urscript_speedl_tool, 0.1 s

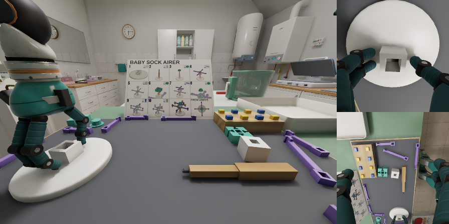R 378 -131 231, 1 100 0, 0 0 -100, 126, tips 0 -75 146, 12 74 147, -12 74 147. L -224 163 204, 0 100 0, 10 0 99, 56, tips 0 37 145, 12 -36 146, -12 -36 146. Base. Head 0 20. Camera 211, 0 34 94, 100 0 0

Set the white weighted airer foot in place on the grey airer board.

speedl(in_tool([0.000, 0.000, 0.000, 0.00, 0.00, 0.00]), a=5) # right
rq_move(0) # right
set_thumb([0.000, 0.000, 0.000]) # right
set_index([0.000, 0.000, 0.000]) # right
set_middle([0.000, 0.000, 0.000]) # right
speedl(in_tool([0.000, 0.000, 0.000, 0.00, 0.00, 0.00]), a=5) # left
rq_move(153) # left
set_thumb([0.000, -0.043, 0.000]) # left
set_index([0.000, 0.043, 0.001]) # left
set_middle([0.000, 0.043, 0.001]) # left
set_base([0.000, 0.000, 0.00])
set_head([0.00, 0.00])
